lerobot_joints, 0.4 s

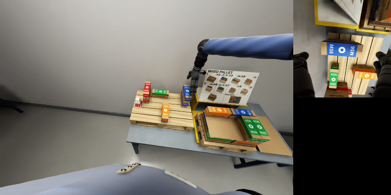R joints 98 29 -118 78 -68 12 -47, 901 -240 332, -1 -1 -100, -99 -11 1, 152, tips 0 -107 167, 15 106 168, -15 107 168. Torso joints 903. Base. Camera 136 10 995, 63 13 -77, 20 -98 0
{"j1.pos": 98.3, "j2.pos": 29.0, "j3.pos": -118.1, "j4.pos": 78.4, "j5.pos": -68.3, "j6.pos": 11.6, "j7.pos": -46.6, "grip.pos": 100, "thumb_x.pos": 0.0, "thumb_y.pos": -107.5, "thumb_z.pos": 166.7, "index_x.pos": 15.2, "index_y.pos": 106.3, "index_z.pos": 168.3, "middle_x.pos": -15.2, "middle_y.pos": 106.7, "middle_z.pos": 168.0, "t1.pos": 903.5, "forward.pos": 0.0, "left.pos": 0.0, "turn_left.pos": 0.0}

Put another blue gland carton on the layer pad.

{"j1.pos": 97.2, "j2.pos": 29.1, "j3.pos": -118.1, "j4.pos": 78.3, "j5.pos": -67.2, "j6.pos": 10.6, "j7.pos": -46.5, "grip.pos": 100, "thumb_x.pos": 0.0, "thumb_y.pos": -107.5, "thumb_z.pos": 166.7, "index_x.pos": 15.2, "index_y.pos": 106.3, "index_z.pos": 168.4, "middle_x.pos": -15.2, "middle_y.pos": 106.3, "middle_z.pos": 167.9, "t1.pos": 903.5, "forward.pos": 0.0, "left.pos": 0.0, "turn_left.pos": 0.0}
